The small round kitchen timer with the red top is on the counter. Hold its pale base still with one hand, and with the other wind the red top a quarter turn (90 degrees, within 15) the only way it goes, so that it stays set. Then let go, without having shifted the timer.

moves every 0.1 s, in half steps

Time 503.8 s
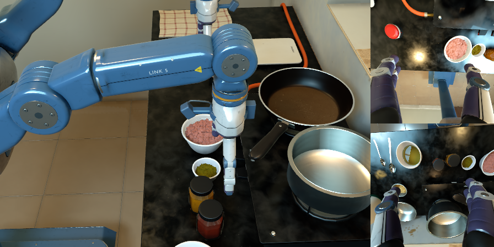C541 R513646395499600500495500600126t500425646i512574647m488574647e430604391 L506654508501600500505500400126t500575645i512426647m488426647e420598503

R475508499500500498500t500501500i500499500m500499500 L488502501t500499500i500501500m500501500
R467510507502502500500t500512500i500488500m500488500 L491508504500496500500t500488500i500512500m500512500
R457514519505508505500 L491514514502490498500
R454522534511512512500t500511499i500489499m500489499 L495524526503482495500t500489500i500511500m500511500
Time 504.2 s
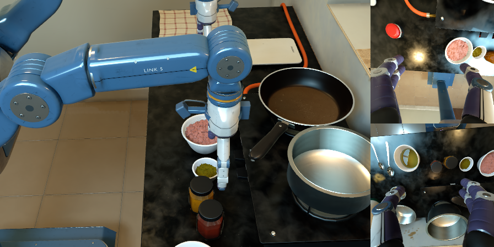C541 R510647398497600502498498600110t500436646i512563647m488563647e428601391 L506656510502600501510500400110t500564646i512437647m488437647e419598504

R450530545516518515500t500507499i500492499m500492499 L500532537503474495500t500492499i500504499m500503499
R446536555519522521500t500506500i500496500m500496500 L503538544503468493500i500504500m500504500
R446536563520524524500t500500501i500499500m500499500 L504542548505466493500t500501500i500501500m500501500
R449536566522524524500t500500501i500496501m500496501 L505540550507464492500t500502501i500505500m500505500
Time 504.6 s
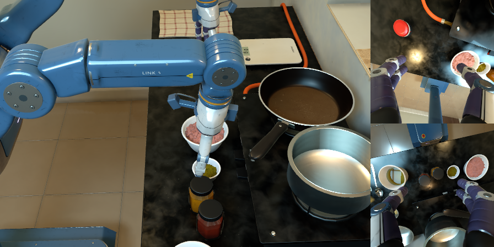C541 R502653410486598516514486598100t500440646i512558647m488558647e425598393 L508664519505600504532502405102t500560646i512441647m488440647e420599508

R453538565522524524500t500501500i500498500m500498500 L505542550507464492500t500499500i500502500m500503500
R459538564522524524500t500500499i500499500m500499500 L505542550504464491500t500497500i500503500
R463536565522524524500t500505500i500496500m500496500 L505544550504464491500t500492501i500505501m500505501
R469534566523524524500t500500499i500501500m500501500 L505542550505464493500t500499500i500502500m500502500
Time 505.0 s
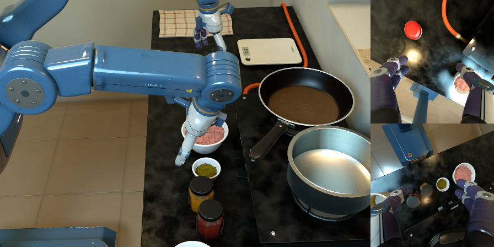C541 R495660424474591533534477591095t500442646i512555647m488555647e425598396 L511673529509599509555503417094t500556646i512445647m488445647e421602512

R473532567523524524500t500504500i500497500m500497500 L505542550507464492500i500499500m500499500
R477534566522526524500t500500499i500502500m500502500 L503542551507464492500
R479532566522526524500 L503544551507464492500
R483532565521524522500t500499500 L502544549505464493500
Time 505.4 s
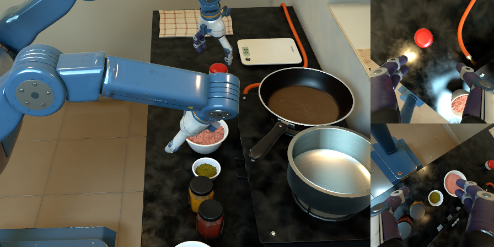C541 R491667438467579551554472579095t500443645i512556647m488556647e427601398 L513682540510598515575503433097t500558646i512443647m488443647e424607517

R486532566523524522500 L500546549505464493500
R490532568523524522500 L499542545505466495500
R492534569523526524500 L496538540505470495500
R494534569522526524500 L494530530505476497500
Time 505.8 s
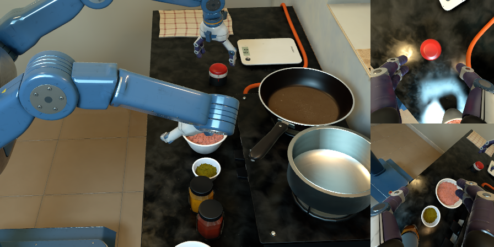C541 R490674452465565567571472564096t500443645i512556647m488556647e430606402 L515691549510598519588501452097t500558646i512443647m488443647e427615520

R498532566521526522500 L491522522503482497500
R499528564521524520500 L486516513502488500500
R500524555518520519500 L483512508502492500500
R499518543516516515500 L482510502
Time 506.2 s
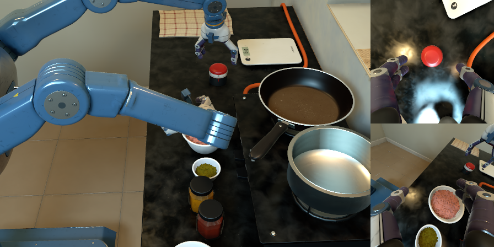C541 R491680465467551580584477549096t500443645i512556647m488556647e433613405 L516693552510597522591500459097t500558646i512443647m488443647e429618521

R498514529510512510500 L480510500500498502500
R496506517507506505500
hold
hold
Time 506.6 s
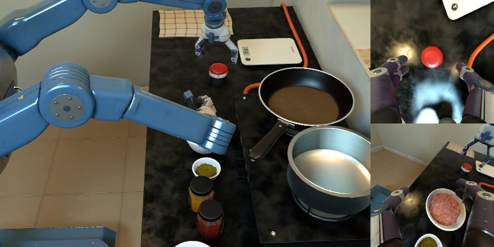C541 R492681468469546583587478545096t500443645i512556647m488556647e434616407 L516693552510597522591500459097t500558646i512443647m488443647e429619521

hold
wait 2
L479508496
R492496500 L476506495
hold
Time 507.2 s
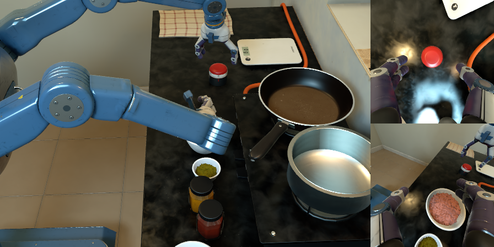C541 R492681468469546583587478545096t500443645i512556647m488556647e434615407 L516692552510597522591500459097t500558646i512443647m488443647e429618521

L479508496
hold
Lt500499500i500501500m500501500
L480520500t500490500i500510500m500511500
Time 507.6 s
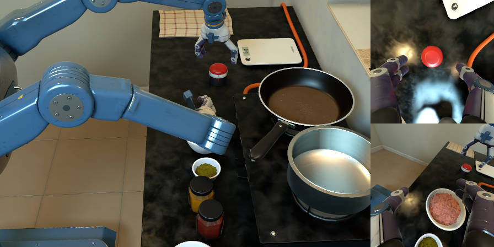C541 R492681468469546583587478545096t500443645i512556647m488556647e434615407 L516693552510597522591500459097t500557646i512444647m488443647e429618521

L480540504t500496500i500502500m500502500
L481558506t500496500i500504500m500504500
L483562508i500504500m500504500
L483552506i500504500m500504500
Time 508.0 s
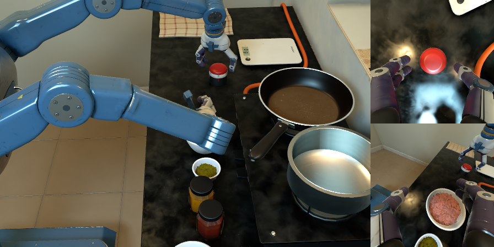C541 R492681468469546583587478545096t500443645i512556647m488556647e434615407 L517702554509597522591500459085t500552646i512450647m488450647e430623522

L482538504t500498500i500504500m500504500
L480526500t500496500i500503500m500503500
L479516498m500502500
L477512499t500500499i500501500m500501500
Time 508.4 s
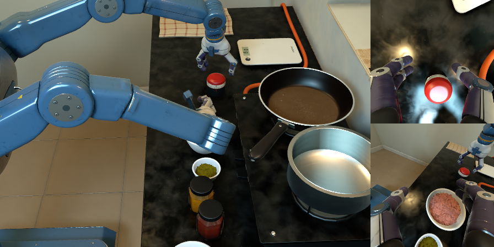C541 R491681468469546583587478545096t500443645i512556647m488556647e434615407 L517706555510597522591500459079t500549646i512453647m488453647e431626522

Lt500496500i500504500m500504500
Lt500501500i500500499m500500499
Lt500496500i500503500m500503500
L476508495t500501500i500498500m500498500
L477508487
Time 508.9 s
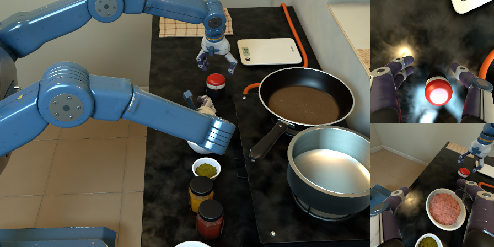C541 R491681468469546583587478545096t500443645i512556647m488556647e434615407 L517706555510597522591500459076t500547646i512455647m488455647e431626523

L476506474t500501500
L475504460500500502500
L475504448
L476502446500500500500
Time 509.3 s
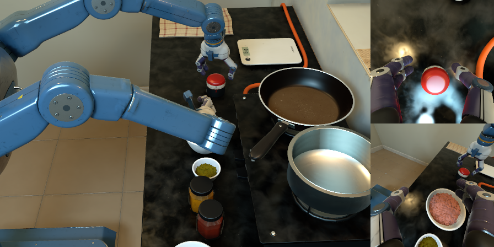C541 R491681468469546583587478545096t500443645i512556647m488556647e434615407 L516706547510597522591500459077t500548646i512453647m488453647e431622519

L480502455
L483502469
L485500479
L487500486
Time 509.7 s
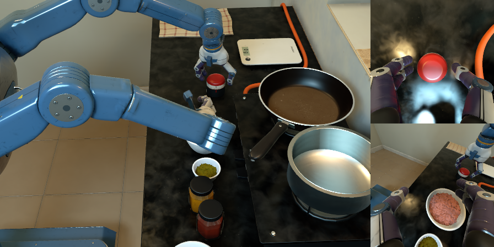C541 R491681468469546583587478545096t500443645i512556647m488556647e434615407 L515706540510597522591500459077t500548646i512453647m488453647e430618516

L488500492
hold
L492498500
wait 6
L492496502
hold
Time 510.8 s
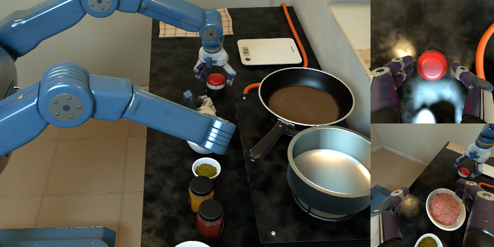C541 R491681468469546583587478545096t500443645i512556647m488556647e434615407 L515706540510597522591500459077t500548646i512453647m488453647e430618515

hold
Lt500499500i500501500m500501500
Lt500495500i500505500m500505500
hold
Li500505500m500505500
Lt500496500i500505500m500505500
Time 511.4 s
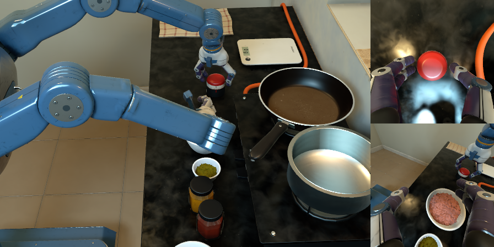C541 R491681468469546583587478545096t500443645i512556647m488556647e434615407 L515706540510597522591500459069t500544646i512458647m488458647e430618515

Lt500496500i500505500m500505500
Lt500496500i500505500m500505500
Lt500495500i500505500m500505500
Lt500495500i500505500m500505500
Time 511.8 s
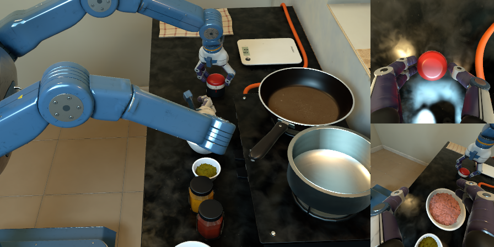C541 R491681468469546583587478545096t500443645i512556647m488556647e434615407 L515706540510597522591500459058t500539646i512464647m488463647e430618515

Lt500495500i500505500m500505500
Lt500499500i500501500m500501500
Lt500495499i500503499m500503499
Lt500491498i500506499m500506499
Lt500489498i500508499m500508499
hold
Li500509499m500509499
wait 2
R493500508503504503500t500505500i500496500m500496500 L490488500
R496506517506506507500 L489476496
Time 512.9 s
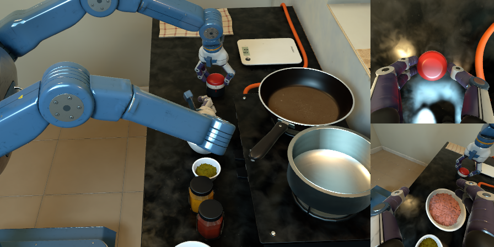C541 R492681469470545584588479543092t500445645i512555647m488555647e434615407 L515705540510597522591500459055t500537645i512465647m488465647e430618515

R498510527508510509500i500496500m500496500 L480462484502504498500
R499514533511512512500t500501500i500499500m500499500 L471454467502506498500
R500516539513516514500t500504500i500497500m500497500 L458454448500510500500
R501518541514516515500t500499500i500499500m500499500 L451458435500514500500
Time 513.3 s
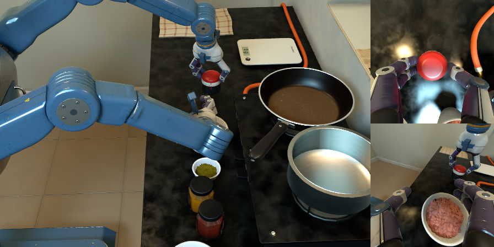C541 R493685476474537589593484534086t500449645i512552647m488552647e435620409 L510697532512597522589499454055t500537645i512465647m488465647e425608512

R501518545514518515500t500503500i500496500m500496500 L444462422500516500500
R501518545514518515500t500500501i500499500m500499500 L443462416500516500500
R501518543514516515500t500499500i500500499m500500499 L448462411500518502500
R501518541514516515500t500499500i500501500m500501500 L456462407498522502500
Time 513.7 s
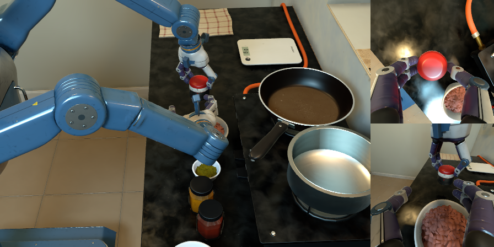C541 R495689485481526595597493522085t500448646i512550646m488550646e437626413 L500690514515597521582500443055t500537645i512465647m488465647e416595501

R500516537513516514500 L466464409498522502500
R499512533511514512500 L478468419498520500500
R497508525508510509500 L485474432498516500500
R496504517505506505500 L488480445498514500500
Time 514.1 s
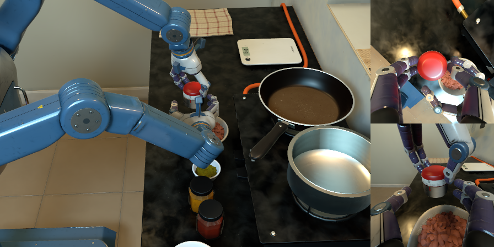C541 R497692491487518597599499513085t500448646i512551647m488551647e437631416 L497685499517597519575500434055t500537645i512465647m488465647e410590487

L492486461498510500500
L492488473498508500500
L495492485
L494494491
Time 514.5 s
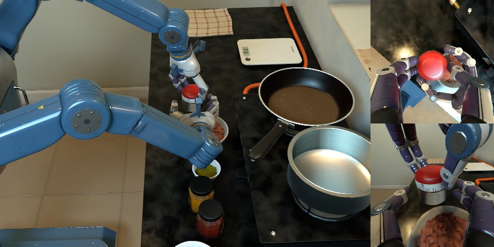C541 R497692492488518598599500513085t500448646i512551647m488551647e437632417 L496683495518597518572499430055t500537645i512465647m488465647e408589483

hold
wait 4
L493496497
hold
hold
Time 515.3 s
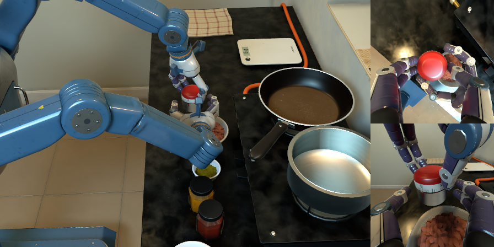C541 R497692492488518598599500513085t500448646i512551647m488551647e437632416 L496683494518597517572499430055t500537645i512465647m488465647e408589483

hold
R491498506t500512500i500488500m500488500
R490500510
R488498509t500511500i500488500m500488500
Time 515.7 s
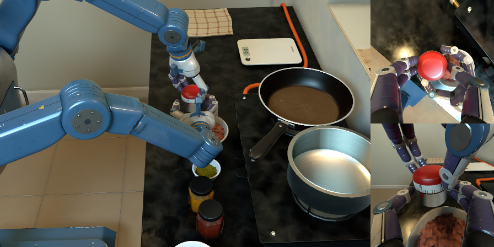C541 R496693493488518598599500513066t500458646i512542647m488542647e437633417 L496683494518597517572499430055t500537645i512465647m488465647e408589483

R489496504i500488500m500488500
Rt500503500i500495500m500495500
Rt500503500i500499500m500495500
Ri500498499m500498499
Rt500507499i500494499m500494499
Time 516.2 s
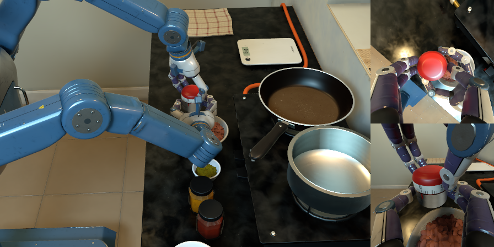C541 R496693493488518598599500513058t500461646i512536647m488536647e437633417 L496683494518597517572499430055t500537645i512465647m488465647e408589483

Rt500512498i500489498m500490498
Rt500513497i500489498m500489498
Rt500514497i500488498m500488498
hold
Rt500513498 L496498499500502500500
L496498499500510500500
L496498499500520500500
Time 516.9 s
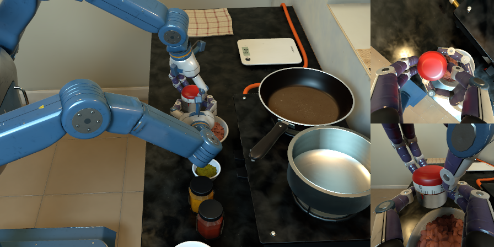C541 R496693493488518598599500513056t500462645i512536646m488536646e437633417 L496683494518597517570500429055t500537645i512465647m488465647e408589483

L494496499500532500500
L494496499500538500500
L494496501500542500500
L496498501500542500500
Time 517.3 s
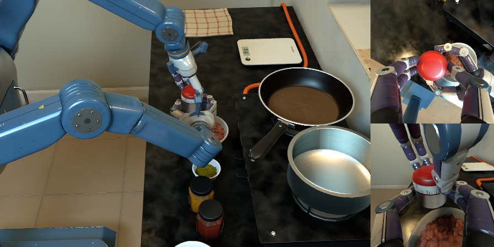C541 R496693493488518598599500513056t500462645i512536646m488536646e437633417 L496683494521597512551500414055t500537645i512465647m488465647e406588485

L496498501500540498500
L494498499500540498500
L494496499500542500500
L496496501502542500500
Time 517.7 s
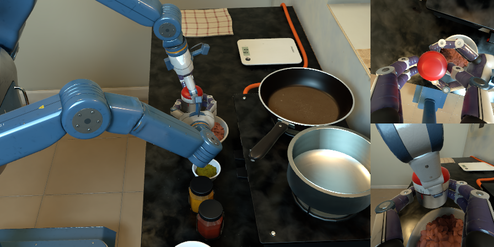C541 R496693493488518598599500513056t500462645i512536646m488535646e437633417 L496683494524597505524500403055t500537645i512465647m488465647e405586488

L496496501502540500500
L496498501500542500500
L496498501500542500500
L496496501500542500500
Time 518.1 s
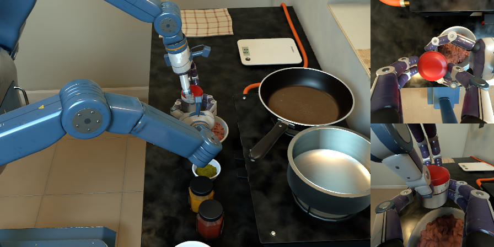C541 R496693493488518598599500512056t500462645i512536646m488536646e437633417 L496683495525597499495500400055t500537645i512466647m488465647e406586492

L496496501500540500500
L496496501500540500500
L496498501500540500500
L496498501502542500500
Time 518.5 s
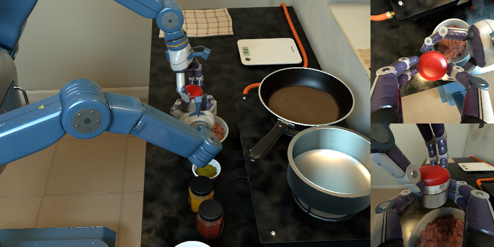C541 R496693493488518598599500512056t500462645i512536646m488536646e437633417 L496683495523597492467500406055t500538645i512466647m488465647e406586496

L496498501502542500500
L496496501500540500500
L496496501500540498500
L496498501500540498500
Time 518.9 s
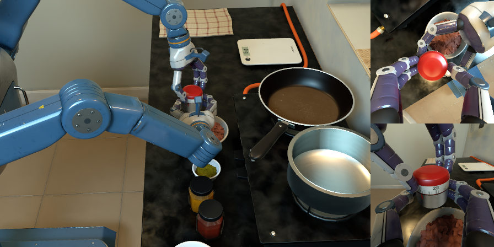C541 R496693493488518598599500512056t500462645i512536646m488535646e437633417 L496683495520597486441500419055t500538645i512466647m488465647e408587499

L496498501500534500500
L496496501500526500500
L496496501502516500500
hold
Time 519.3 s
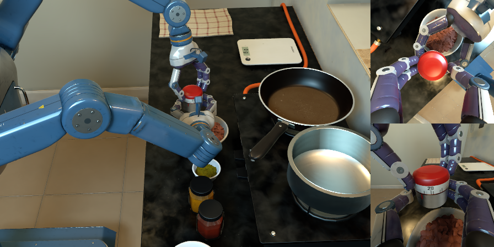C541 R496693493488518598599500512056t500462645i512535646m488535646e437633417 L496683495517597482426500432055t500538645i512466647m488465647e409588501

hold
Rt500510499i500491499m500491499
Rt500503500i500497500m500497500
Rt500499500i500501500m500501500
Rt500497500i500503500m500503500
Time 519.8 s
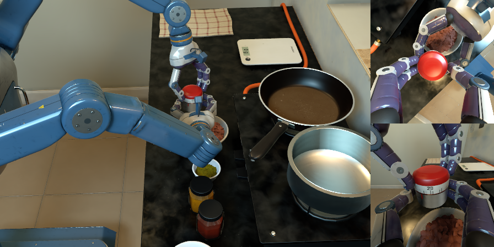C541 R496693493488518598599500513059t500461646i512537647m488537647e437633417 L496683495517597482426501433055t500538645i512466647m488465647e409588501

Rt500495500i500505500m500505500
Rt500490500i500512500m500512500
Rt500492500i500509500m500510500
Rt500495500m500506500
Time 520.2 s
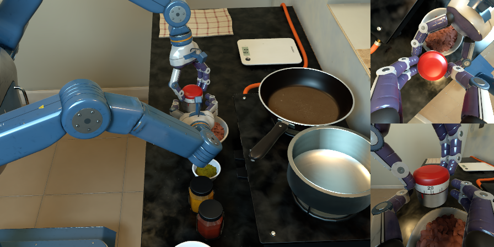C541 R496693493488518598599500513077t500452646i512546647m488547647e437633417 L496683495517597483426501433055t500538645i512466647m488465647e409588501

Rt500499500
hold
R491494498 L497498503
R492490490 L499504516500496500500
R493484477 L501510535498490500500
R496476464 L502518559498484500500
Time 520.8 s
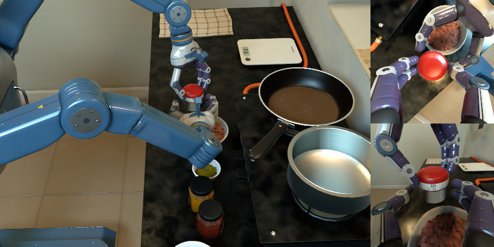C541 R496691491488518598599500512078t500452646i512547647m488547647e437631416 L496684498517597483428500430055t500538645i512466647m488465647e410589504

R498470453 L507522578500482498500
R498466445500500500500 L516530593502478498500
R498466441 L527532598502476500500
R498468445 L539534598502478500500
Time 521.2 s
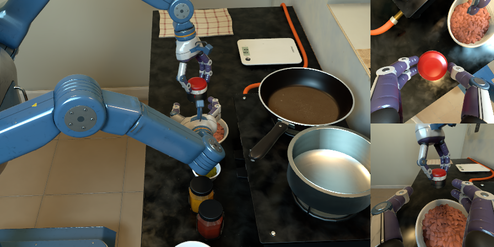C541 R498686480488518598599500512078t500452646i512547647m488547647e437625410 L500690516520597484439500421055t500538645i512466647m488465647e413594517

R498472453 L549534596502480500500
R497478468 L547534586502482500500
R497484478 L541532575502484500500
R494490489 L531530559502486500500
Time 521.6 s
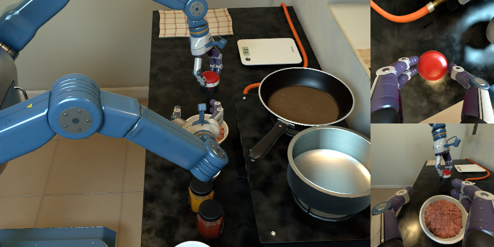C541 R499682473488518598599500512078t500452646i512547647m488547647e437621405 L510698534521597487449499414055t500538645i512466647m488465647e421607526

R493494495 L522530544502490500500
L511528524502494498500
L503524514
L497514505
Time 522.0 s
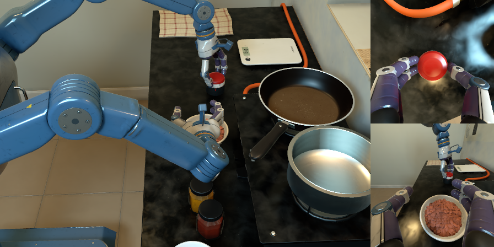C541 R499682472488518598599500512078t500452646i512547647m488547647e437621405 L515705540522597488453500412055t500538645i512466647m488465647e425615528

L492508502
L492502500
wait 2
Lt500494499i500504499m500504499
Lt500500501i500500501m500500501
Lt500502500i500498500m500498500
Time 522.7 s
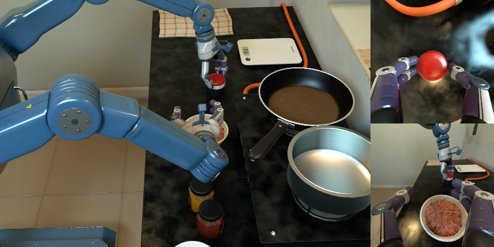C541 R499681472488518598599500512078t500452646i512547647m488547647e437621405 L515706540522597489453500412058t500539646i512464647m488464647e425616528

Lt500504500i500496500m500496500
Lt500510499i500489499m500489499
Li500489500
Lt500505500i500492500m500493500
Li500497500
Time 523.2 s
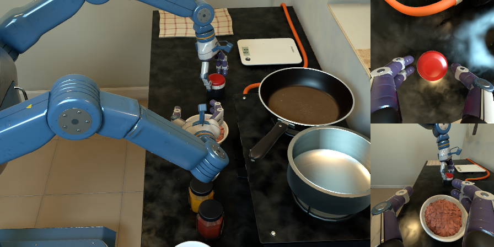C541 R499681472488518598599500512078t500452646i512547647m488547647e437621405 L515706540522597489453500412076t500548645i512454647m488454646e425616528

L490488502
L487470505
L481446508
L475426509
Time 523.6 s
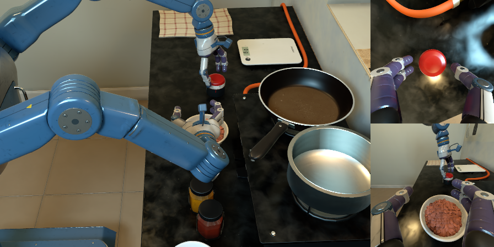C541 R499682472488518598599500512078t500452646i512547647m488547647e437621405 L514701541522597489453500412076t500547645i512454647m488454647e423613529

L473418510
L476422511500498502500
L480440510
L485458507
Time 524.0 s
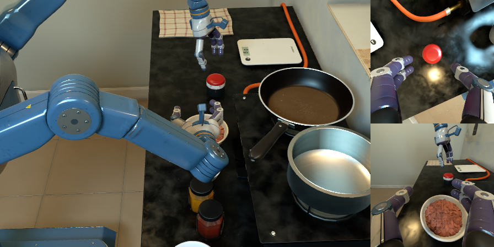C541 R499681472488518598599500512078t500452646i512547647m488547647e437621405 L510686543522597489454500411076t500547645i512454647m488454647e417605530

L488476503
hold
hold
L492500502
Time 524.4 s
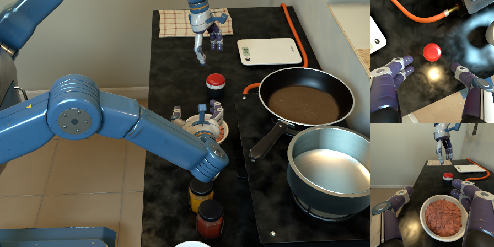C541 R499681472488518598599500512078t500452646i512547647m488547647e437621405 L510683543522597489454500411076t500547645i512454647m488454647e416604530

hold
hold
hold
L494498501
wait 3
